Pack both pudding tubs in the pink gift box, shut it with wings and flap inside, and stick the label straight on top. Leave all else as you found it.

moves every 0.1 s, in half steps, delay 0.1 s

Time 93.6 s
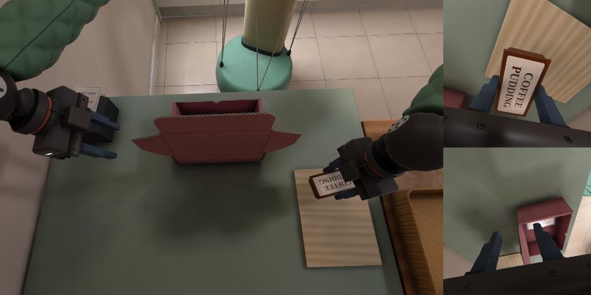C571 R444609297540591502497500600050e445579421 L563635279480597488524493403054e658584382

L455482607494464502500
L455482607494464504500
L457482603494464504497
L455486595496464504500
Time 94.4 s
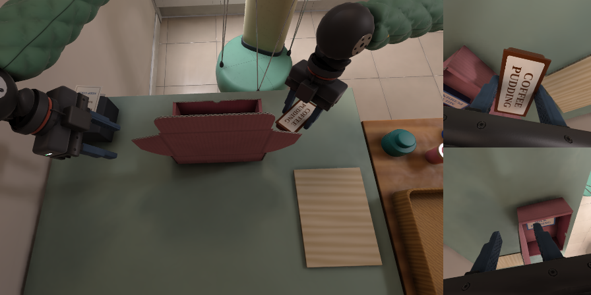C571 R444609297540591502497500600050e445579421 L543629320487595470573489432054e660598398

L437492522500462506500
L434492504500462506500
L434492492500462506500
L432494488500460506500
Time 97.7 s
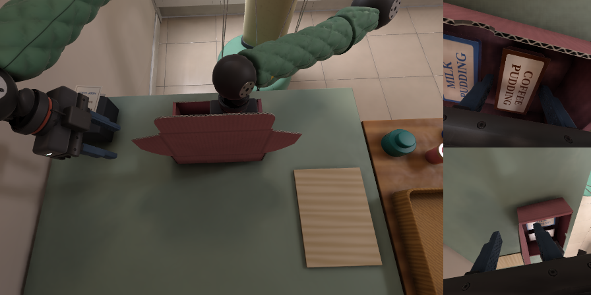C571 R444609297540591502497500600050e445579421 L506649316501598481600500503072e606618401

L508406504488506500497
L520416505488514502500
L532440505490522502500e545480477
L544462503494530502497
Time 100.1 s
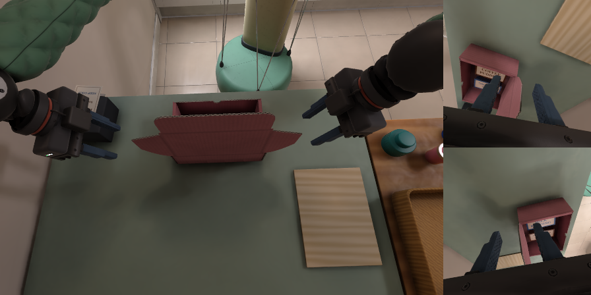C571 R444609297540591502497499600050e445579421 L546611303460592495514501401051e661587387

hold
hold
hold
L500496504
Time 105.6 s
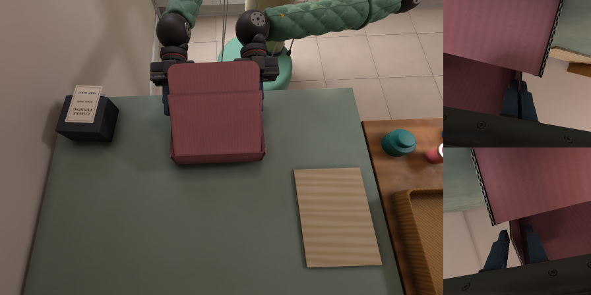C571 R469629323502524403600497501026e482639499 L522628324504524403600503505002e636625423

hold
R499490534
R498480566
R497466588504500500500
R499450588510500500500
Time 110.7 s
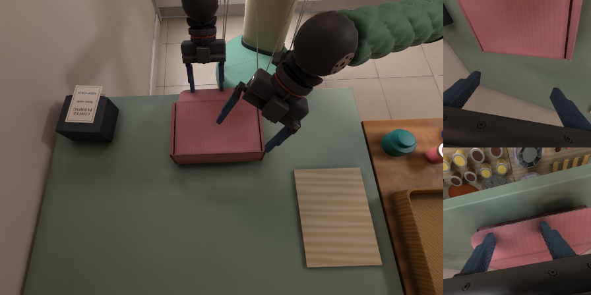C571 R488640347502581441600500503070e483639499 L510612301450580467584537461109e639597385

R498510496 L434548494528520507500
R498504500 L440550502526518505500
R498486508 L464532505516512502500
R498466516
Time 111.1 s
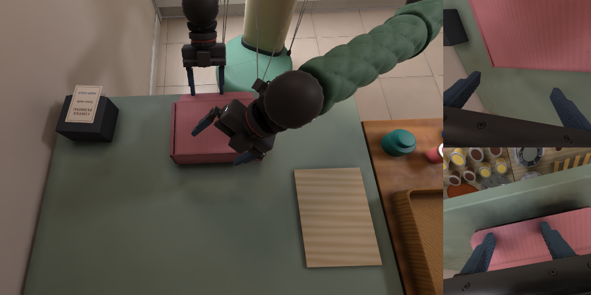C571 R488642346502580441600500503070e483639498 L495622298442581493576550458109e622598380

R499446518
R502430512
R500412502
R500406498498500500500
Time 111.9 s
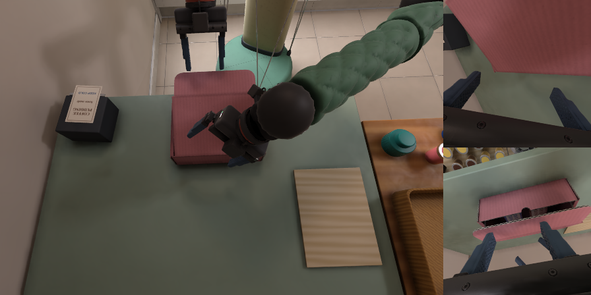C571 R489616349502578437600500503070e483637492 L492624298442581499574552457109e621598379

R523506541466500499500
R515512534470500499500
R505516526474500499500
R499518520480500499500
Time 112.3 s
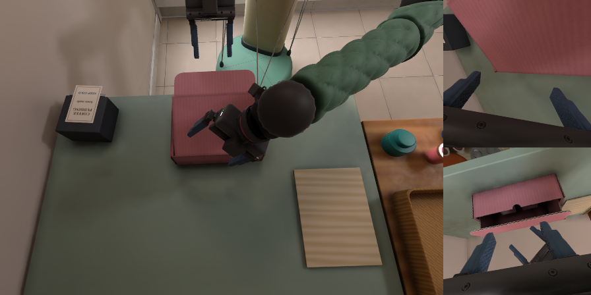C571 R494616356502562422600500503070e485641511 L493624298442581498574552457109e621598379

R498512512488500500500
R500502506
hold
hold
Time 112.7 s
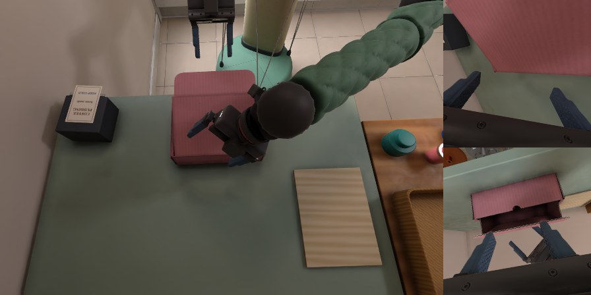C571 R494619358502555416600500503070e485642519 L492624298442581499574552457109e620598379

hold
hold
R499496482502500500500 L496520512
R499498462504502500500 L493542520500502500500
R499500462 L495546518e494512510
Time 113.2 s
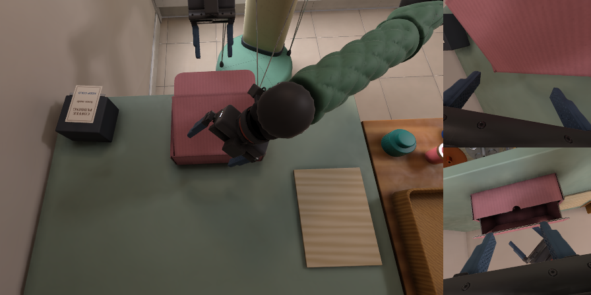C571 R494619357502555417600500503070e485642518 L492626299442581498574552457109e620598380

R499502474 L498532512
R498504488 L500514510
R500502492
R500506492
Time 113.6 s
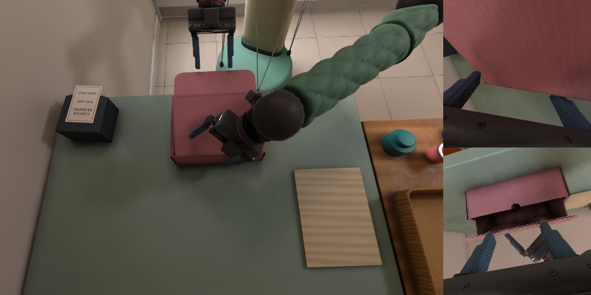C571 R494620350502556417600500502070e486641511 L492634301441581499573553457109e621601382

R498510490e505498480
R498514492502500500500e504498484
R498518490
R498518486
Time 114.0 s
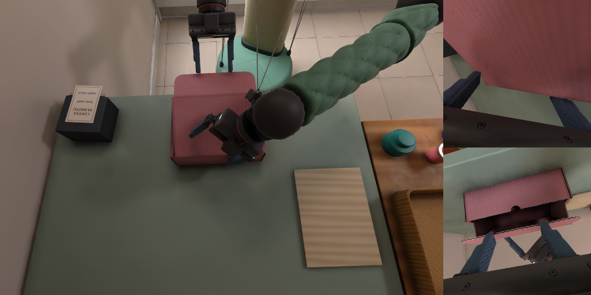C571 R494622349502557418600500502070e487641510 L492633301441581499573552456110e621601382

R499518482
R499516478502502500500
R499514476
R499510476504502500500
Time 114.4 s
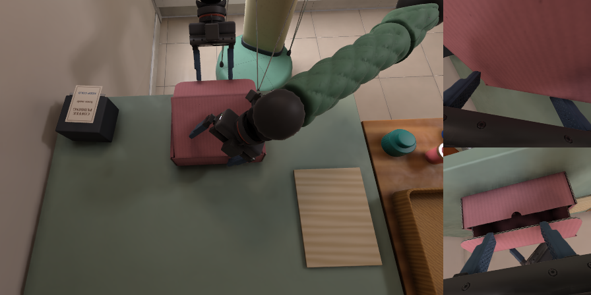C571 R494626345502558419600500503071e486641508 L492633301441581499573552456110e621600382

R499508476506502500500
R499506476510502500500
R499508478516502500500
R499504478518502501500
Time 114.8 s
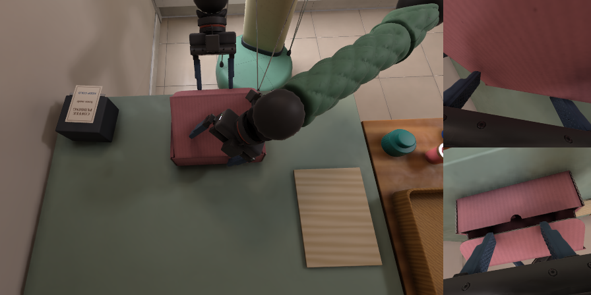C571 R494629340502562422600500503070e487640502 L492633301441581499573552456110e621600382

R499504480518502501500
R499502482516500500500
R498504484514500500500
R498504486512502500500
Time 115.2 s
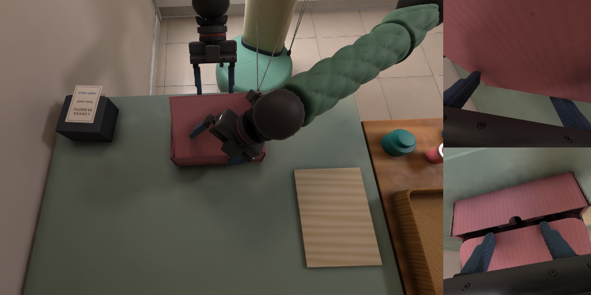C571 R495630336502571430600500503070e487638492 L492633301441581499573552456110e621600382

R500504488510502500500
R500500492506502500500 L498504506
R498500496 L498510506
R498502500 L498514506
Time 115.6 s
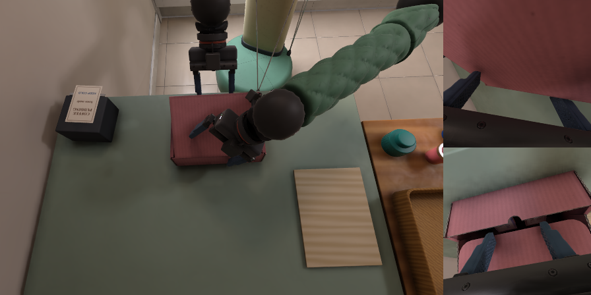C571 R495631333501576435600500502070e487636487 L492634301442581499573552456110e621600382

R498502502500500500500 L498516506
L498520506
R500500500 L498520506
R500500500
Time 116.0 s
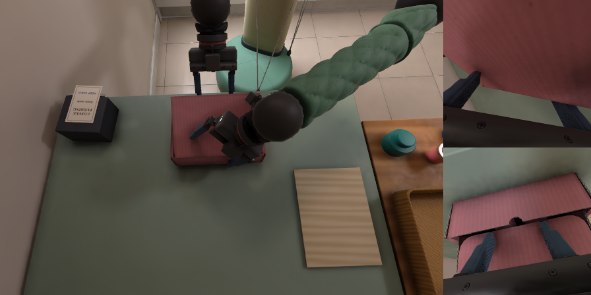C571 R494632333502577436600500502070e487636487 L492636301441581498573552456110e621601383

hold
hold
hold
R497478518508500500500
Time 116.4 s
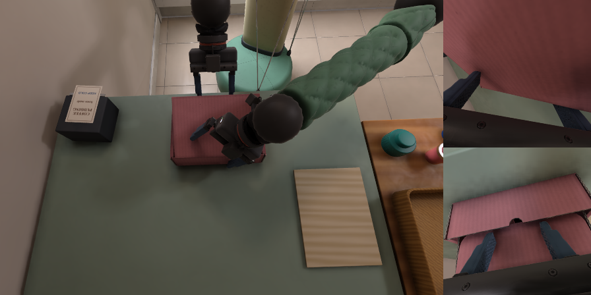C571 R495633333501577436600500502070e487636487 L492637301441581499573553456110e621601383

R497458532516500500500
R499432522514500500500
R500420500
R499434472
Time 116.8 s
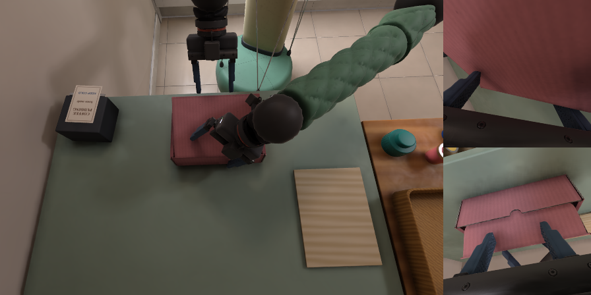C571 R495623337501582442600500503070e487635483 L492637301441581499573553456110e621601383

R499466452
R501500456
R501524472 L498500504
R498548498 L498480498
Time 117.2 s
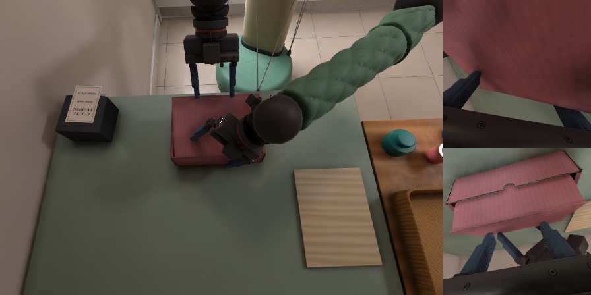C571 R495619328501582443600500502070e487631472 L492637301441581499573553456110e621601383

R498558516 L500452490
R497554520 L504418490496500496500
R500538512 L512404496494502494460
R500530506 L530408501486506486460
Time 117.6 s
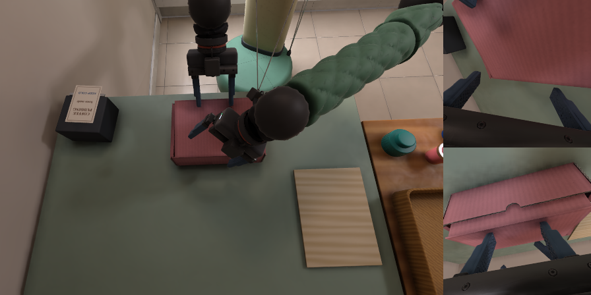C571 R494629329501582442600500502070e487633478 L492626299442582498574551455109e621599380

R502526504 L550430508481512479460
R500514502 L559456522477514475460
R498500502 L563482538475514473460
R492472506 L562498554475514473460
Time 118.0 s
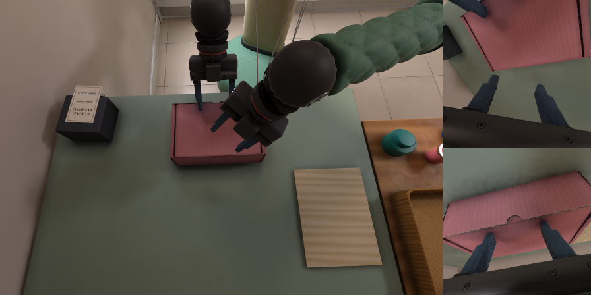C571 R495634330501582442600500502070e487634480 L501614300453588491576536445057e629591376

R482448509500498504500 L564506562475514473463
R453446521496494510500 L564510564475514473500
R423458534494488516466 L558510558477512475500
R401468543493484520500 L535504539484508484500
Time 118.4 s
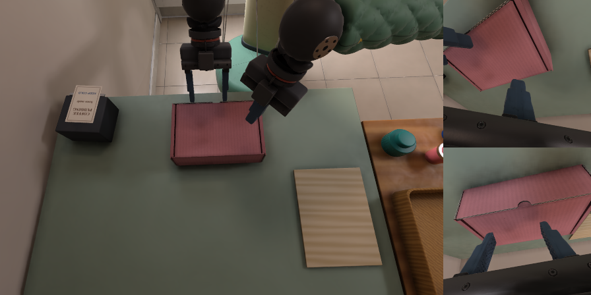C571 R488626332499581441600505505070e483633479 L517615313470593476573506432000e644588378

R395470545491484524500 L510500516
R393472545491484524500 L500500502
R395472543491484524500e409494541
R397472543493484522500e411490541
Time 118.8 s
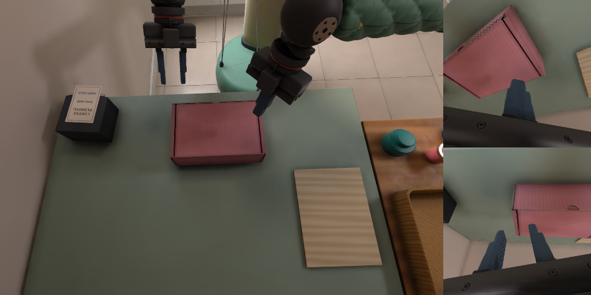C571 R466620341493577436596522516036e463634488 L519616317474593473572499431000e648586379

R397472545491484524500 Le494496494
R395470547491484524500
R393470547491484524500
R395470545491484524500
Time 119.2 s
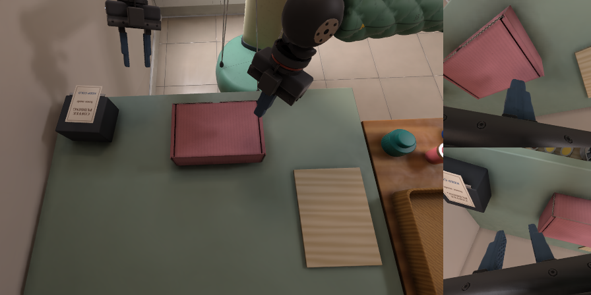C571 R444614350488571431588540526036e443631500 L520616316474593473572500431000e649586379

R397472545491484524500
R397472545491484524500e412462561
R403474543493482522500e420460560
R411478537491482524500e424458560
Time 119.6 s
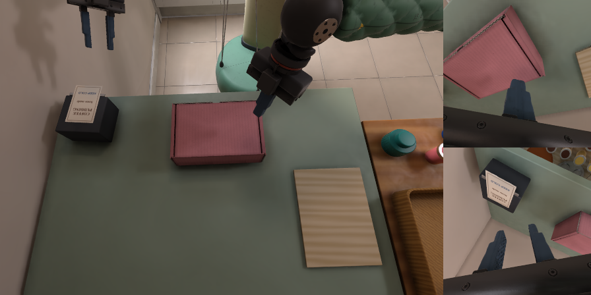C571 R423609359485564425576556533036e423624514 L520616316474593473572500431000e649586379

R423486534491482526500e432458558
R443496524491482528500
R457502519489480530500
R478514509489478530500
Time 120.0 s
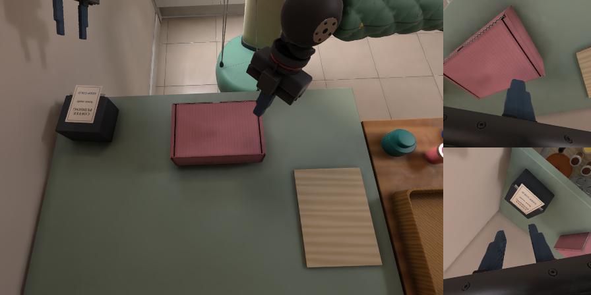C571 R408607365484557419559571538036e409616528 L520616317474593473572500431000e649586379

R492520504489478530500
R500522500489478532500
R502526500489480532500
R502528500489480530500
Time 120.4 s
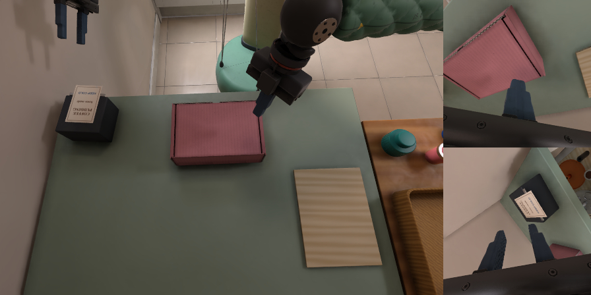C571 R405611365486547413535585540036e403610537 L519616317474593473572500431000e649586379

R504530500489480528500
R502534496491482524500
R504540494491484522500
R496542492493488520500
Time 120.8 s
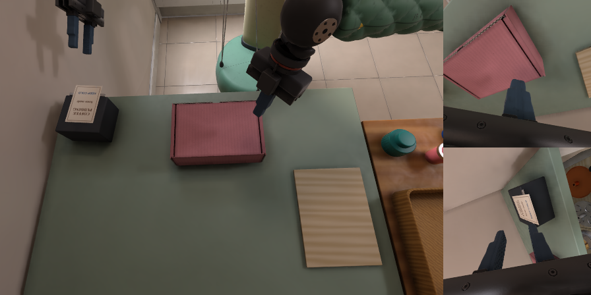C571 R407619364491538408514592537036e400607541 L520616317474593473572500431000e649586379

R500490504502502496500
hold
hold
hold
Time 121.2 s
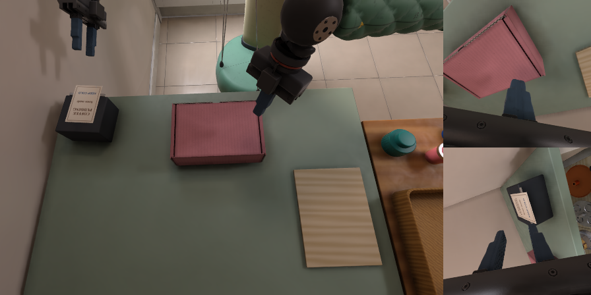C571 R408620364491538408514592537036e400607541 L520616317474593473572500431000e649586379

L500502500
R502498500500500500500
hold
R500496500
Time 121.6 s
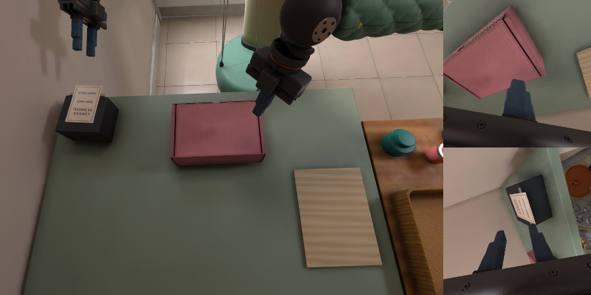C571 R408620364491538408514592537036e400607540 L519616317474593473572500431000e649586379

R502498500
Re510512490
Re520518491
Re522522493
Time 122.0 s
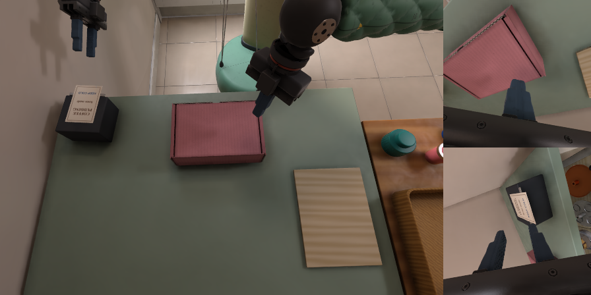C571 R408620364492538408514592537036e401608540 L519617316474593473572500431000e649586379

L504494504
hold
hold
hold
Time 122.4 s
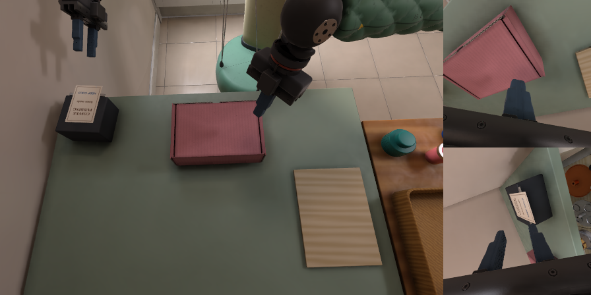C571 R408620364491538408514592537036e404610541 L520617317474593473572500431000e649586379

hold
Re520518489
Re544536487
Re556544486
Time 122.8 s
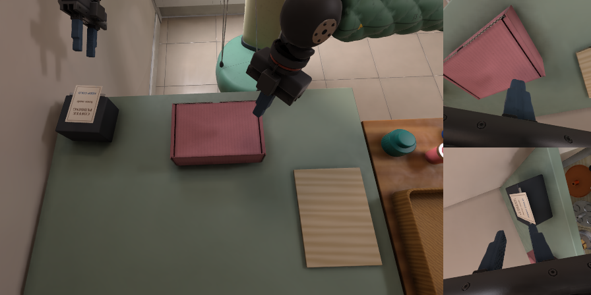C571 R408620364491538408514592537036e405612541 L519617316474593473572500431000e649586379

Re559542484
Re563544482
Re565542478
Re569542476
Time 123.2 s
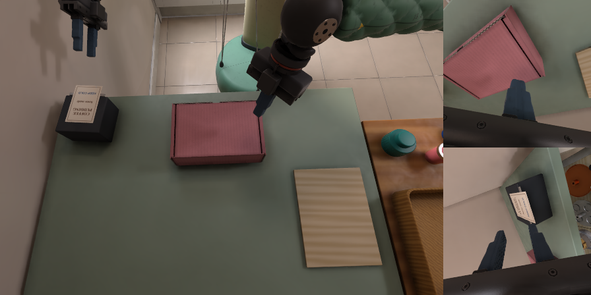C571 R408620364492538408514592537036e417620540 L520617317474593473572500431000e649585379

Re571540472
Re571538470
Re567534470
hold
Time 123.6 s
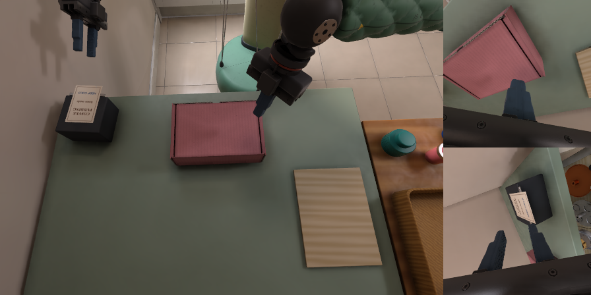C571 R408620364492538408514592537036e432629536 L520617316474593473572500431000e649586379

hold
Re504502488
hold
hold
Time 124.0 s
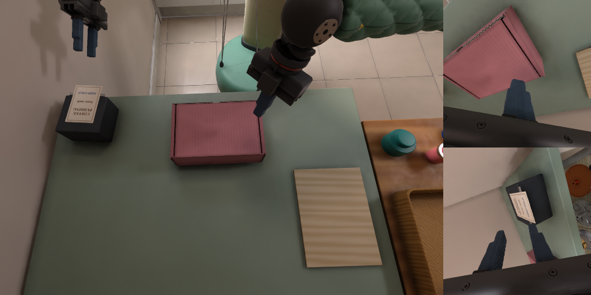C571 R409620364491538408514592537036e438631535 L520617316474593473572500431000e649585379

R492520496496494508500
R486540486494490516500
R485542474496490516500
R489534462498494510500e473490463
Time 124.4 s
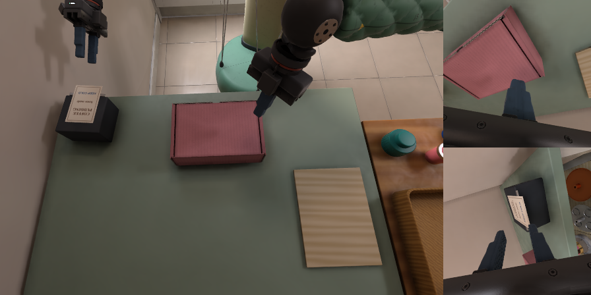C571 R407626362493535407506593535036e434629536 L520617316474593473572500431000e649585379

R494526448498496504500e488498444
R498522442498498502464
R500514450500500500500
R499512464
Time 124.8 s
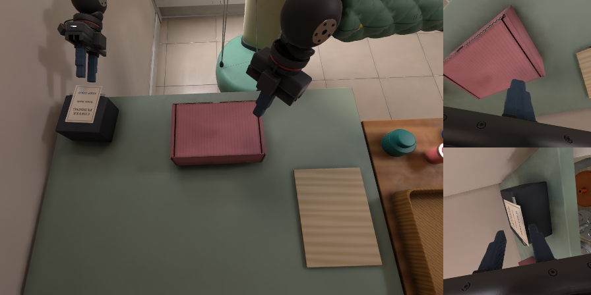C571 R405632350494534406502594534028e430628527 L520617316474593473572500431000e649586379

R499504480
hold
hold
hold
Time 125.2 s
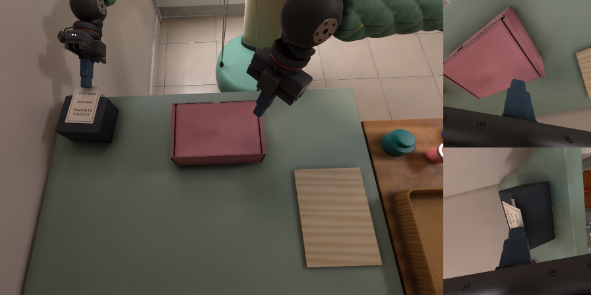C571 R405633347494534406502594534000e430628522 L520617317474593473572500431000e649586379

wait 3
R500496500
R500484498
R500470494
R500456490e497498472
R500446486e497496466
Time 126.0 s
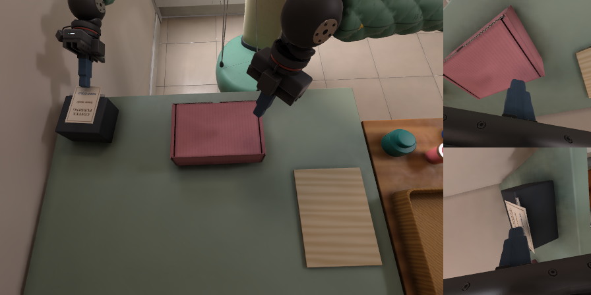C571 R405630346494534406502594534000e430628521 L520617316474593473572500431000e649586379

R500434486e493494462
R504424486e493492460
R532438487e511502460
R563458484500498500500e533512461
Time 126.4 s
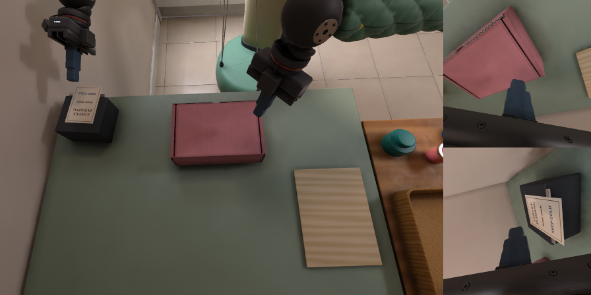C571 R405618342494534406502594534000e429627516 L520617316474593473572500431000e649586379

R593478479e555520460
R607490477498496500500e569524460
R615496478e575524460
R615498480500496500500e575522462
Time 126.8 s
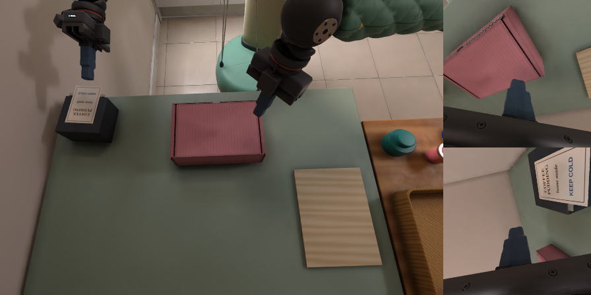C571 R419612339495534406502594534000e440631510 L520616316474593473572500431000e649585379

R615496480e577518460
R613498479500496500500e577516462
R611498479e577512462
R615498478500496500500e579510462
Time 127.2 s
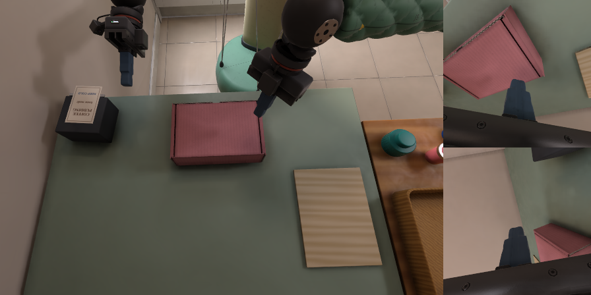C571 R444612334497534406501594534000e457636504 L520617316474593473572500431000e649586379

R613498477e579506464
R613498479500496500500e579504464
R609496479e579502466
R607498479500496500500e577498468
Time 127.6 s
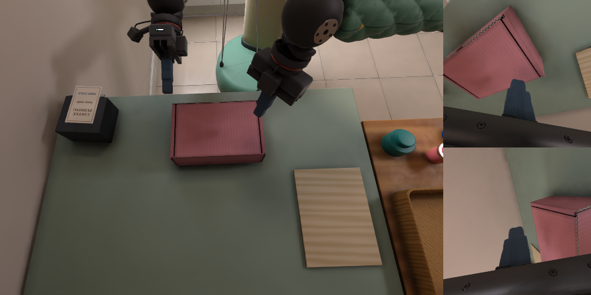C571 R471613328500534406500594534000e474638498 L520617316474593473572500431000e649586379

R595504483e567496472
R578510486e555496480
R552522492498498500500e536498487
R532528497
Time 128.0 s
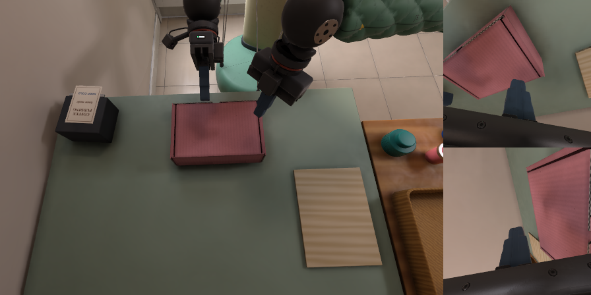C571 R491614323501535406499594534000e489638494 L520617316474593473572500431000e649586379

R514520500
R504504502
hold
hold
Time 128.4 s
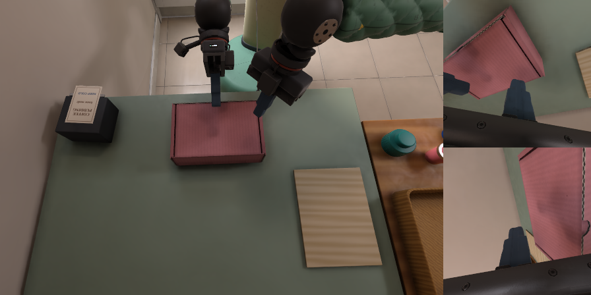C571 R496618322502534406499594534000e493638495 L520617316474593473572500431000e649586379

R459500521500502500536
R421504538
R401508547500502498500e425504532
R405506545500502498500e433502532
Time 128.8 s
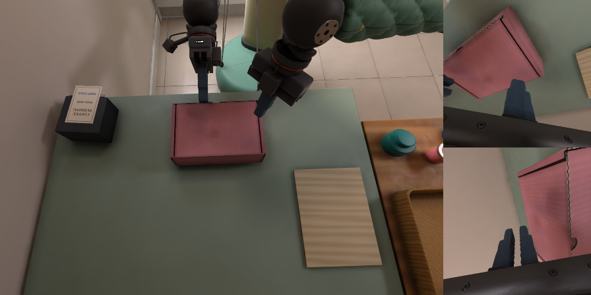C571 R485619327501534406499594534021e486639499 L520617316474593473572500431000e649586379

R405508545500502500500e433500532
R407506543500502502500
R407506545500504500500
R407506545e431492536
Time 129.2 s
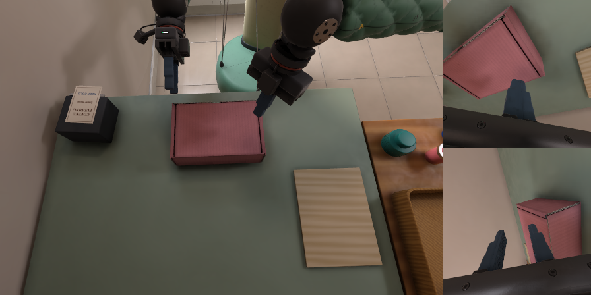C571 R465621336500534406500594534036e471639508 L520617316474593473572500431000e649586379

R407506545500502500500e431490536
R403506545500504500500
R405508545
R407506543e429482538
